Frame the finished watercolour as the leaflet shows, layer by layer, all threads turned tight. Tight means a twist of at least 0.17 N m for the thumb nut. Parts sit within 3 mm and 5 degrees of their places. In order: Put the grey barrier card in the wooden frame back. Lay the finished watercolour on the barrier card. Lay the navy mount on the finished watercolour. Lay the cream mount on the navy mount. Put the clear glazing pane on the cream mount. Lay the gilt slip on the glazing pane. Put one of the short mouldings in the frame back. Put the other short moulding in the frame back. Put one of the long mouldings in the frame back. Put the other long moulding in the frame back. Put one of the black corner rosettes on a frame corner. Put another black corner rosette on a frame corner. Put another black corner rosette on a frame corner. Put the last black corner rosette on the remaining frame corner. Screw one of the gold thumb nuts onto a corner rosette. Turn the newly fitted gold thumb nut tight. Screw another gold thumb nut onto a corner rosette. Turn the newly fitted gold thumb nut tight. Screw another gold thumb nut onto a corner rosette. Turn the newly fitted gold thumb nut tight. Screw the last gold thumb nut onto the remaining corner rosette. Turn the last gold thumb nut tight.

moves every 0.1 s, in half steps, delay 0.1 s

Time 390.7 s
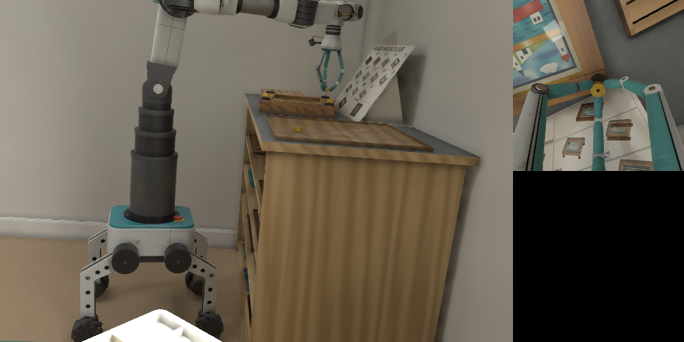C514 R574537756500600500581500559018t500484699i514507699m486508699e533472677

hold
hold
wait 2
R494498500
hold
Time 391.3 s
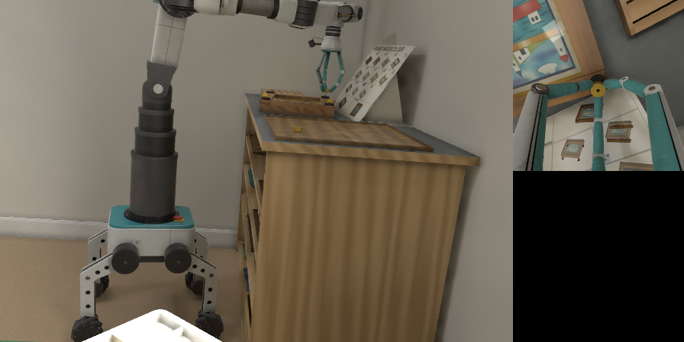C514 R574538756500600500581500559018t500484699i514507699m486508699e533472677

R494502500
R496506501
R496508501
R497506500
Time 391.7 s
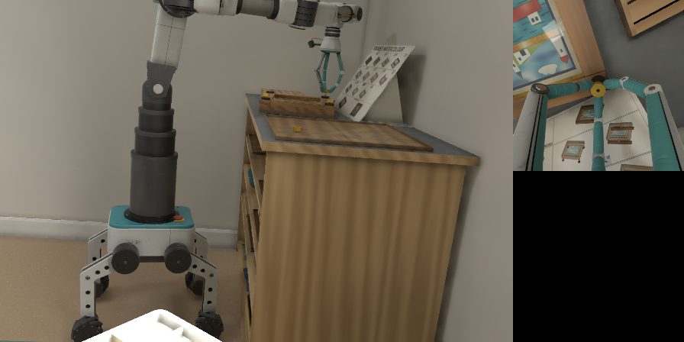C514 R574539756500600500581500559018t500484699i514507699m486508699e533473676

R497508500
R497510500
R497512503
R496512501
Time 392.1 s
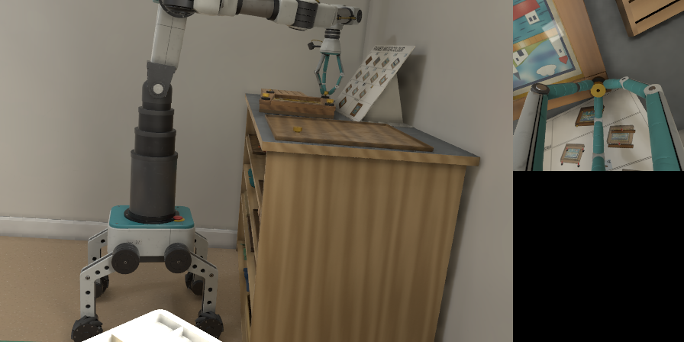C514 R574541756500600500581500559018t500485699i514508699m486508699e533474676

R496512501
R497498500
hold
hold
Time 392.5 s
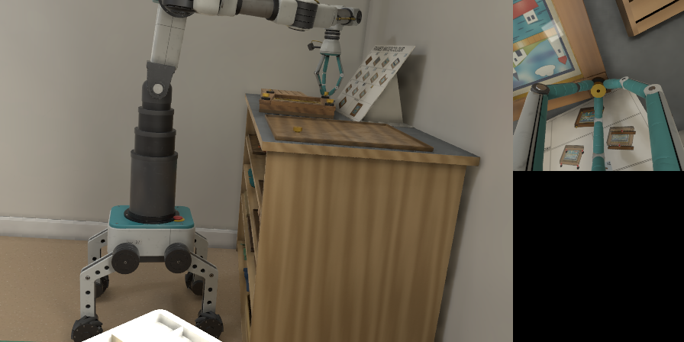C514 R574541756500600500581499559018t500485699i514507699m486508699e533474676

hold
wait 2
R497498500500548500500
R497500500500596500500
R497500500500636500500i484490493m515487493
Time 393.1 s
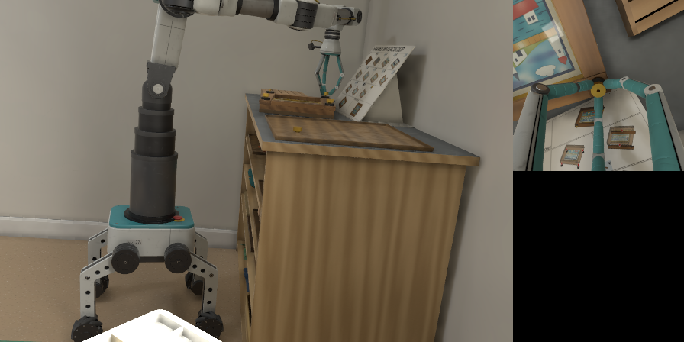C514 R574541756500600500583500555018t500485699i514507699m487508699e533474676

R497500500500648500500
R499500501500650500500
R499500501500650500500
R497500500500650500500
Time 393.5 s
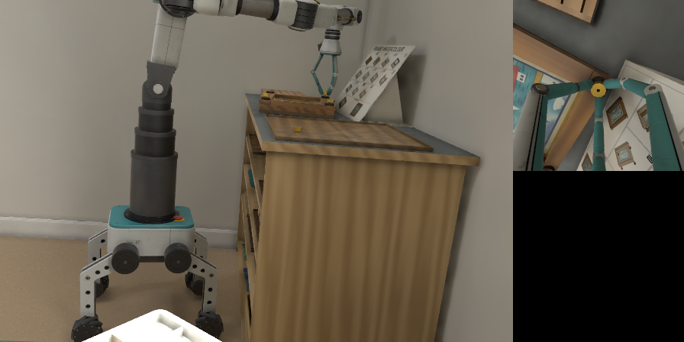C514 R574541756500600500594500467018t500484699i514507699m487508699e533474677

R499500499500650500500
R499500499500652500500
R499500499500652500500
R497500500500652500500
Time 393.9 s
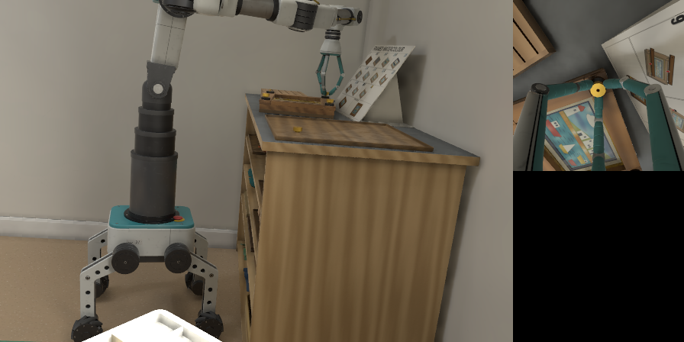C514 R574541756500600500546500411018t500484699i514507699m487508699e533475676

R497500500500650500500e498512504
R497500500499650499500i485491494m514487494
R497500500499650499500
R497500500499650499500
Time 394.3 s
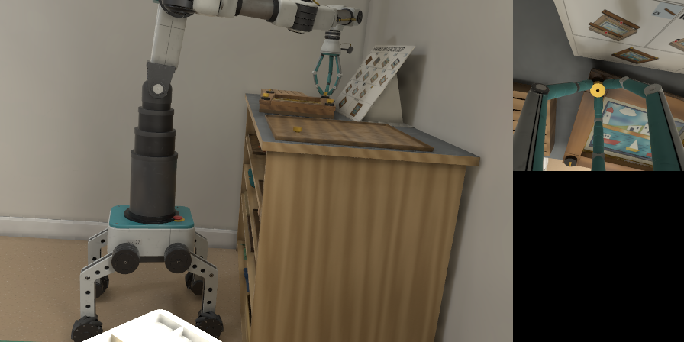C514 R574541756500600500461500408018t500484699i513507698m487508699e533476676

R496500498500650500500
R496500498500652500500
R497500500500652500500
R497500500500652500500
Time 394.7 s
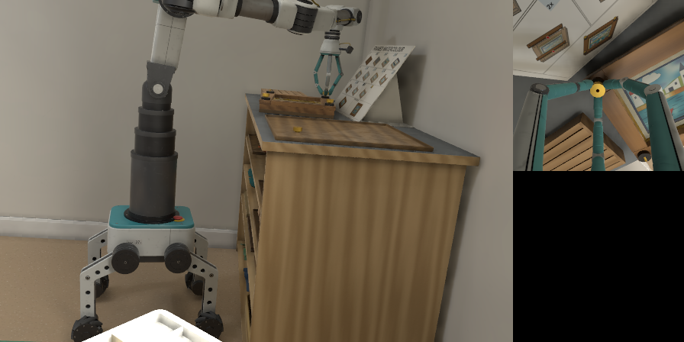C514 R574541756500600500404500471018t500484699i513507698m486507699e533477676

R497500500500650500500
R497500500500650500500e496514507
R497500500500650500500
R497500500500652500500i486489494m516487493
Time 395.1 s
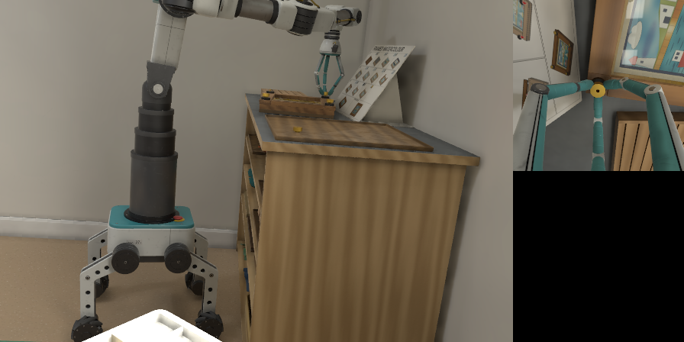C514 R574541756500600500416500554018t500484699i513508698m486507699e533478676

R497500500500652500500
R497500500500652500500
R497500500500642500500
R497500500500602500500
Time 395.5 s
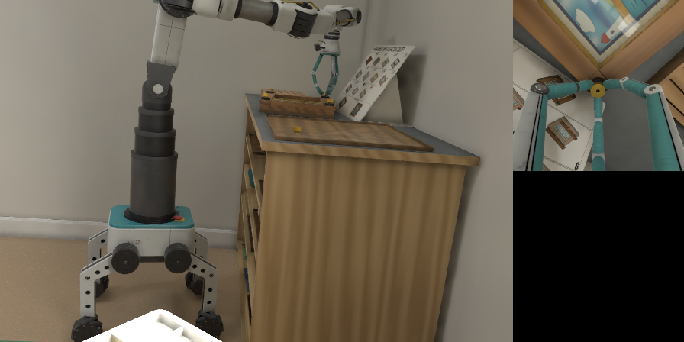C514 R574541756501600500488500599018t500484699i513508698m486508699e533480677

hold
hold
R496500498499504501500
hold
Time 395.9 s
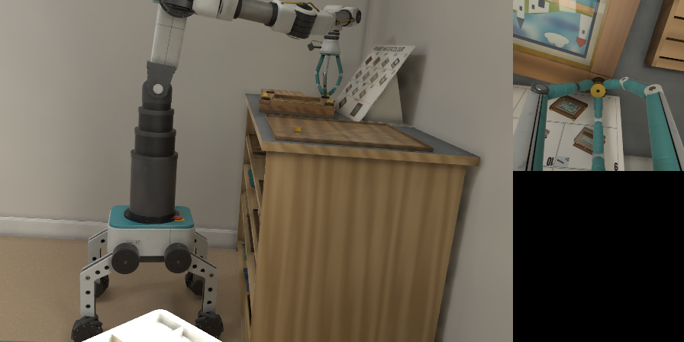C514 R574541756501600500532500595018t500484699i513508699m486508699e532480677

hold
hold
R497498500500500500500i487489495m516487493
hold
hold
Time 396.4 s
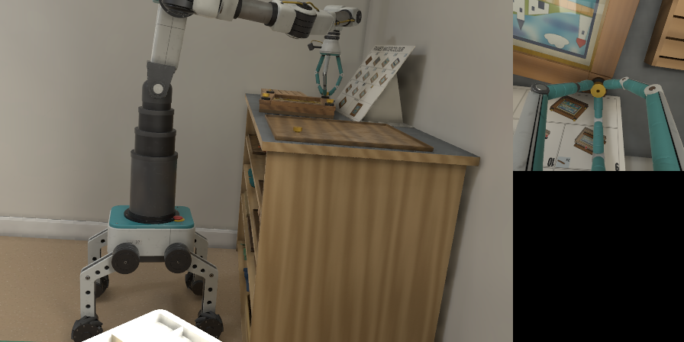C514 R574541756500600500533500594018t500485699i514508699m486508699e532480678

hold
R497498500500500500500
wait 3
R497498500500494500500t500510497i490492496m511491495
R497500500500484500500t500503499i497498499m503497499
R497500500500444500500t500499500i501500500m499500500
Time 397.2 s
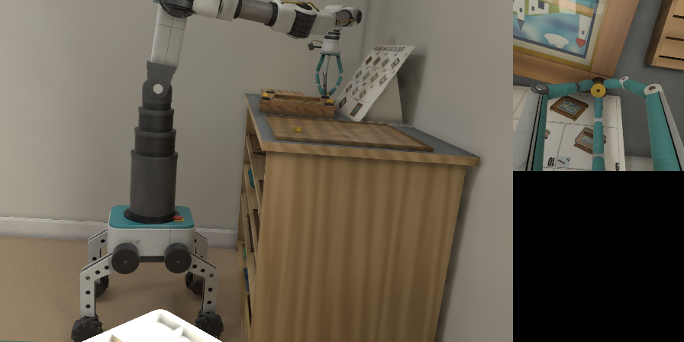C514 R574541756500600500533500595019t500484699i514507699m486508699e532480678

R497500500500400500500t500498500i501500500m499501500
R497500500500366500500t500498500i502500500m499501500
R496498501500354500500t500498500i502501500m499502500
R494496500500352500500t500497500i503502500m497502500
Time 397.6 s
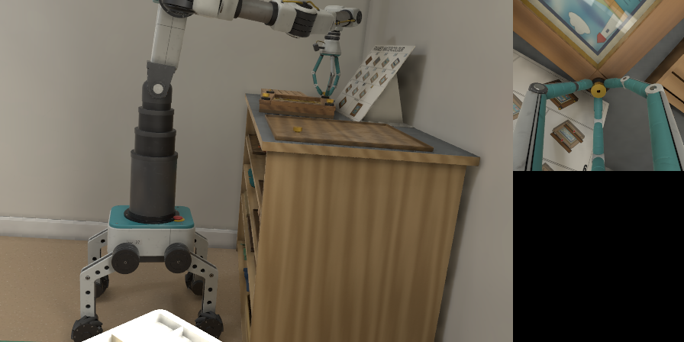C514 R574542756500600500477500597024t500482699i516508699m484509700e532479677

R494496500500350500500
R497498500500350500500t500498500m498501500
R497498500500350500500t500499500i501501500
R496498501500350500500t500499500
